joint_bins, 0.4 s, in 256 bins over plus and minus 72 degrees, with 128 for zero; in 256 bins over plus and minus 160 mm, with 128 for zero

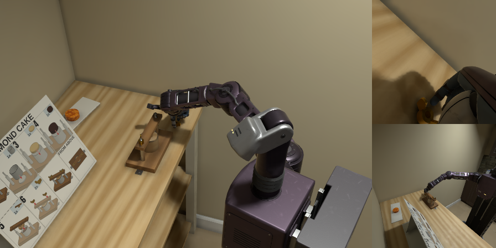R joints 88 41 -123 54 69 -65 103, 590 -434 877, 0 0 -100, 24 -97 0, 18, tips 13 18 105, 13 61 105, 5 37 62, -8 34 55, -18 33 50. Torso joints 681. Base. Camera -156 637 2042, 41 -62 -67, -84 -54 -1

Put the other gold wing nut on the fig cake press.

128 128 128 128 128 128 128 57 128 128 128 128 128 128 128 128 128 128 128 128 128 128 128 128 128 128 128
